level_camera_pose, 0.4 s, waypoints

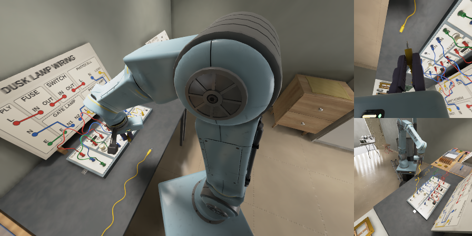R -201 431 268, -1 100 4, -96 0 -30, 12. Base. Camera 677, 0 76 65, 100 0 0
R450608317499600504404500470012 B500500500

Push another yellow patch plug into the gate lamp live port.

R448607335487595529409500459000
